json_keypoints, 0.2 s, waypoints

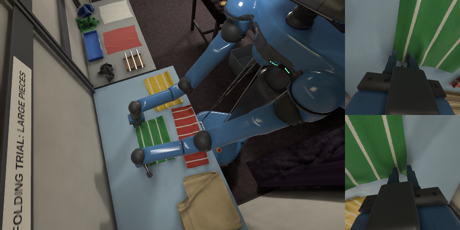R 679 -132 822, 20 0 -98, 98 -2 20, 26. L 685 126 815, 0 -1 -100, -100 3 0, 31. Base. Camera 550 319 1826, -10 -39 -91, -94 34 -4
{"right": {"points": [655.3, -132.5, 939.1, 656.9, -131.9, 817.0, 701.7, -132.9, 826.1]}, "left": {"points": [685.3, 126.3, 934.8, 659.9, 126.3, 814.8, 710.8, 124.9, 814.8]}, "base": [0.0, 0.0, 0.000]}

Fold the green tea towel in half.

{"right": {"points": [662.2, -130.0, 938.3, 664.5, -129.7, 816.2, 709.2, -130.7, 825.6]}, "left": {"points": [689.8, 126.4, 933.4, 662.7, 126.5, 813.4, 716.6, 125.0, 813.4]}, "base": [0.0, 0.1, 0.000]}
